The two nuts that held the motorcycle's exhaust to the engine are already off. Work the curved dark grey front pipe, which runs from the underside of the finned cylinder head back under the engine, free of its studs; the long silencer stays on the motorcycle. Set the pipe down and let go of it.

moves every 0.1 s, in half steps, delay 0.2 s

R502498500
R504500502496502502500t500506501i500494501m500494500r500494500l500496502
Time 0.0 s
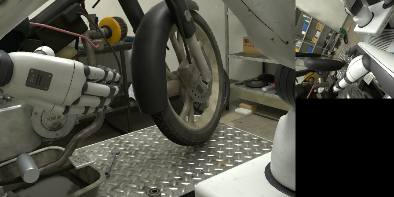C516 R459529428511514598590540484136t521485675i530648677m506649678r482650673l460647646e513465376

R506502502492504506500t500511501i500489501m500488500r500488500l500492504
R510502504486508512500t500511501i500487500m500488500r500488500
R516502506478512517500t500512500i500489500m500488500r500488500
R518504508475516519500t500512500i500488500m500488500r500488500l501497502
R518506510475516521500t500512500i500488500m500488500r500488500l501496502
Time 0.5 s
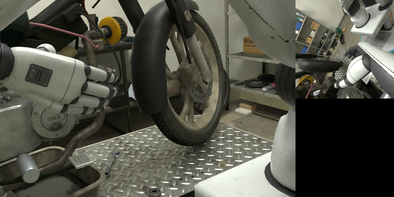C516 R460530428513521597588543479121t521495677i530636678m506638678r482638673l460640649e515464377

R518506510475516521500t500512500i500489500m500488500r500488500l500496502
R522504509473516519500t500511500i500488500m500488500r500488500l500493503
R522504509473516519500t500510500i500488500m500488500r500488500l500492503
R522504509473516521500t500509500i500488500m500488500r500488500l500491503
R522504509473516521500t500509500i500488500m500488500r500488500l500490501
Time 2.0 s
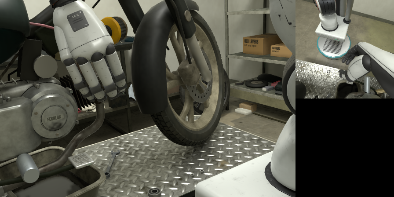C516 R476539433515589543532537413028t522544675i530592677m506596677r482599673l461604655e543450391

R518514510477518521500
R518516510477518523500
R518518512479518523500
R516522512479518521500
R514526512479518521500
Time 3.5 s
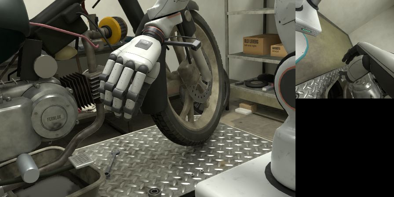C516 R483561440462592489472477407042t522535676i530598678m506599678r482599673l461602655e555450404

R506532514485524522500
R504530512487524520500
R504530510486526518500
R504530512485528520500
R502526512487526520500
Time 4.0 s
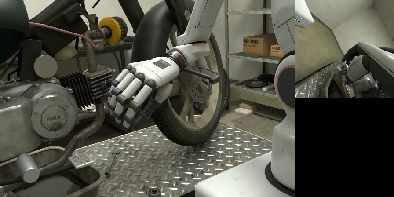C516 R484570444441579486459456420042t522535676i530598678m506599678r482599673l461602655e556454416

R500526514487528520500
R498524514486528518500
R496522514486528518500
R494518514486526518500
R492518516486528518500
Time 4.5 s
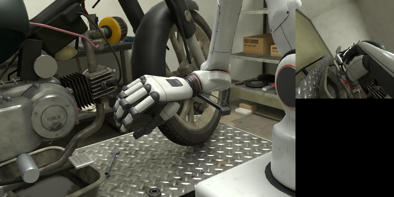C516 R483576448425565494450437440042t522535676i530598678m506599678r482599673l461602655e557460428

R491518520487528520500
R489518522487528520500
R485518524488528518500
R479520529488530518500
R471524535490530518500
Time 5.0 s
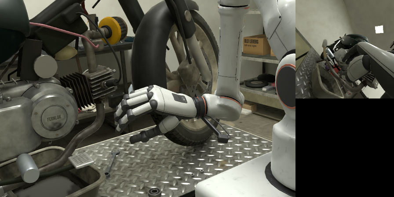C516 R479581454414551507450422463042t522535676i530598678m506599678r482599673l461602655e556470441

R465528541491530520500
R453534545493530520500
R439540550494530518500
R429538548496526516500
R427532542498524516500
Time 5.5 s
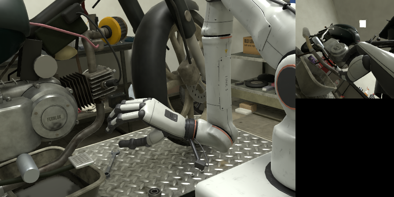C516 R469588466411538527457411484042t522535676i530598678m506599678r482599673l461602655e546486451

R437520532500518514500
R453512521500512510500
R470504511500506506500
hold
R498496500
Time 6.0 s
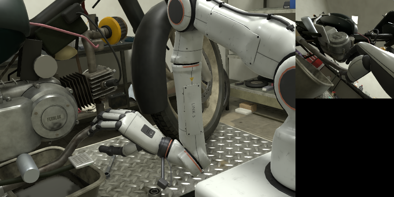C516 R453595476413529541466406493042t522535676i530598678m506599678r482599673l461602655e527502451

hold
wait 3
R502494500
hold
hold
hold
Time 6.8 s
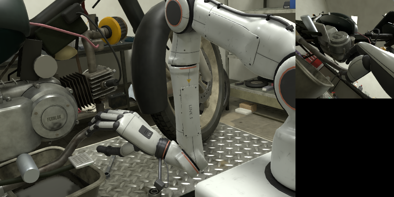C516 R453594476413528541466406492042t522535676i530598678m506599678r482599673l461602655e525503450

R488500504
R474500511
R462500513
R462498515500502500500
R464500515
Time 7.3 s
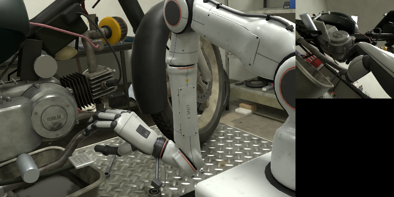C516 R450594478413528541466406492042t522535676i530598678m506599678r482599673l461602655e524503450

R470502513
R476502511
R476502511
R478502511
R482502508
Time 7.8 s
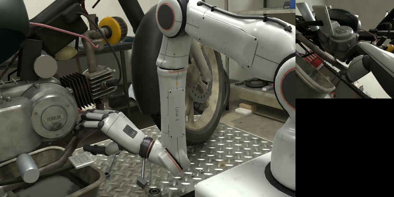C516 R440595481414528542466406493042t522535676i530598678m506599678r482599673l461602655e519505447

R490500504
hold
hold
hold
Rt500504500i501497500m500495500r500495500l500495500
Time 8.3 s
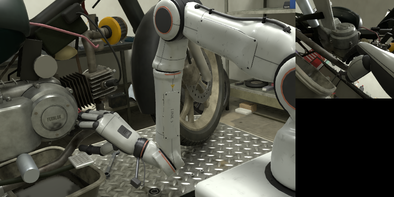C516 R437596483413528542466406493041t522535676i529597678m506599678r482599673l461602655e518506447

hold
R498498496t500504500i501497500m500495500r500495500l500495500
Rt500503500i500497500m500495500r500495500l501494500
Rt500503500i500498500m500495500r500495500l501494500
Rt499503500i500497501m500495500r500495500l500494500
Rt499503500i500497501m500495500r500495500l500494500
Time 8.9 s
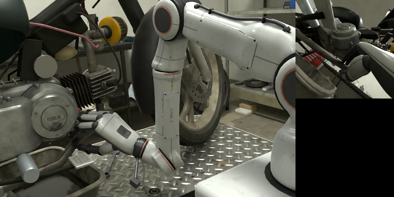C516 R436596483413528542466406493030t522540676i530591677m506591678r482591673l461594655e518506447

Rt500504500i500496500m500495500r500495500l500494500
R502498500t500499500i500494500m500500499r500495500l500494500
Ri500494500m500501500r500500499l500494500
Rt501510498i500496499m500496499r500498499l500499500
Rt503529491i499488495m500491497r500496499
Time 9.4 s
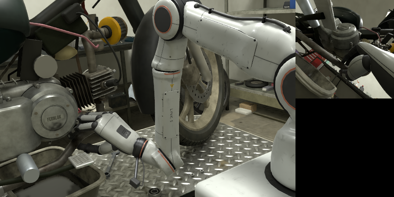C516 R436596483414528542466406492024t521541677i530586679m506588678r482585673l461585656e517506446

Rt505544483i499480491m500487495r501495498
Rt505546480i499476490m501486494r501493498l501498499
R504500500t505546480l501495499
R504502498498500502500m501485494l501496499
R506508498494500504500i498475490
R506516498492500504500r501493497l501496499
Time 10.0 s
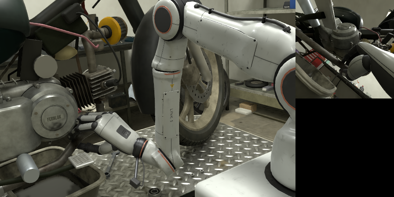C516 R436596483414528542466406492019t522545676i531586678m506586678r482585673l461585655e518506447

R508522496492502504500
R510530496490502506500
R512536496486500506500
R512542496482500504500m501483493r501491497l501493498
R512546494480502503500
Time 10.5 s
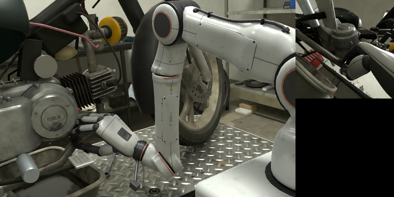C516 R436597483413525541469405493019t521549675i531589679m506590679r482589674l460589656e517509447

R512538496482502502500
R504504502490502504500i498475490m500486494r500496499l499500500
hold
R502496498
hold
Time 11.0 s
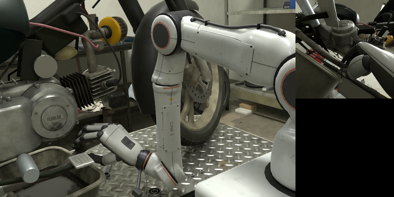C516 R438605482412528539470405503019t522546676i531586678m506586678r482584673l461584655e516515448

Rt505546479m501487495r501495498
hold
R502496500
R506494504500500500500
R510494510
R514494514500500500500
R514494514500500500500
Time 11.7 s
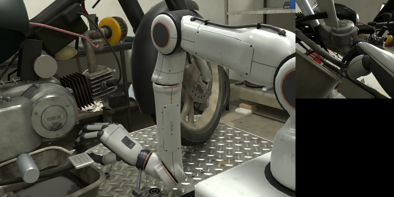C516 R439604483413528539470405503019t522546676i531586678m506587678r482584673l460584655e516515448

R516494516500500500500r500496499l501499500
R516494518500500500500
R514494514500500500500
R514496512
R510496506
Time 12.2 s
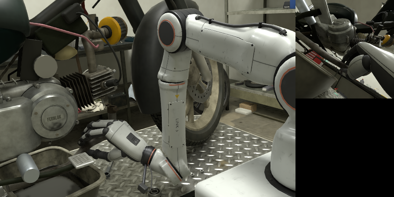C516 R442604487413528539470405502019t522546676i531586678m506587678r482584673l461584655e520514451

R504496502
hold
hold
R516494490500500498500
R533490477502498494500
R551486463504498492500
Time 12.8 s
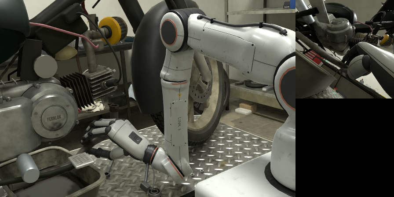C516 R443603489413528540470405502019t522546676i531586678m506587678r482584673l461584655e521514452

R561484450506500492500
R564484442508500490500i498477491l499500500
R564484442508500490500
R568486444506502490500
R572488444506504488500
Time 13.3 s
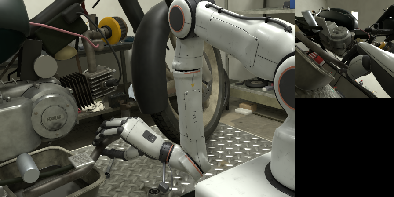C516 R457601478415533541462408496019t522546676i531586678m506587678r482584673l461584655e528505453

R575492452508506488500t505547478i497477491m500487495l501499500
R577496464506508488500
R583500478502512488500
R586504490500516490500
R582506506496516492500
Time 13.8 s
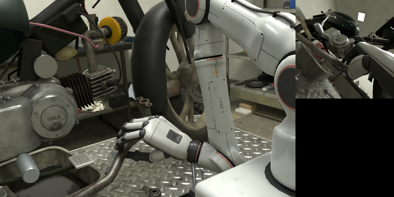C516 R477599466422539549451413492019t521546676i530586678m505587678r482584673l460584655e539498456

R581508518492518492500
R577508532488520492500
R575510540486520492500t507547478l499499500
R573510548482518494500
R569510550480518495500
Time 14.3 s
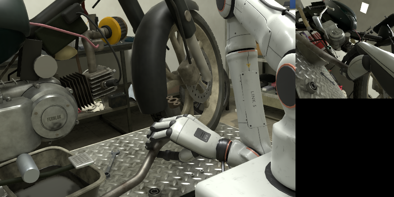C516 R499602469435548559443418504019t520546676i529586678m505587679r482584673l461584655e559497460

R567508552480518495500
R567510552480518495500
R567510552482518494500
R567510552482518494500t507547477l499501500
R569510548482518494500
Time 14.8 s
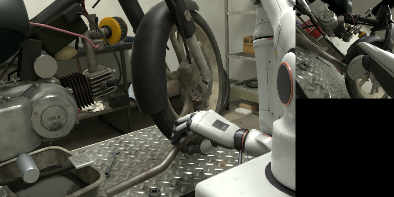C516 R519606483447561559441423527019t520546676i529587678m505587679r482584673l460584655e577489457

R571512546482518494500
R571512544482518492500
R573514544484518492500
R573514540486516490500
R573516540484516490500
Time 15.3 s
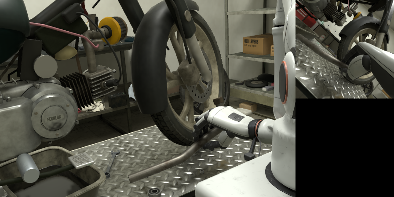C516 R538611497460573556443433547019t521547676i529587678m505587679r482584673l459585655e587482451

R567516538480516491500
R559518534476514489500
R541516525470512489500i499475491m501487495l500499500
R520512515468508493500
R506508510468506493500
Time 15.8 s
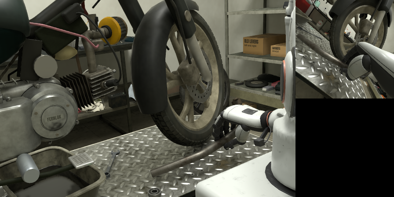C516 R557618507475585547445448565019t521548675i529588678m505587679r482584673l459585655e591478446

R502508506466506493500t506546478l502498499
R500508506466506493500
R498510506468506493500
R498508506468506493500
R498508506470504493500
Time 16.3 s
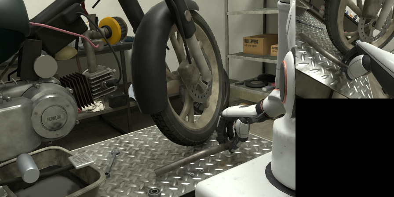C516 R561623509483597519447475581018t522548675i529589679m505588679r482584673l461583655e585471441

R500506506472504495500
R500506504472504495500t504546478i499473490l499499500
R500506506472502493500
R498506506474502493500
R500506504476502493500
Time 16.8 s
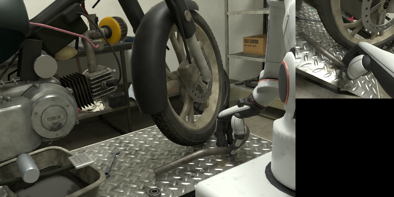C516 R561626509488599493450500586018t523548675i529589679m505588679r482584673l461583655e581471442

R500504502480502495500
R500504502484500496500
R500502502486500496500
R500500502488500494500
R500500500490500494500
